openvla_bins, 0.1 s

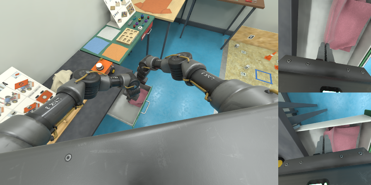R -14 -75 917, -23 37 90, 88 47 3, 2. L -73 37 857, -16 25 96, 88 47 3, 3. Base. Head -10 62. Camera 1538, 0 -47 -88

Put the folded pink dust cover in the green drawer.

124 129 132 129 126 130 0 124 128 132 129 126 129 0 128 128 128 128 128
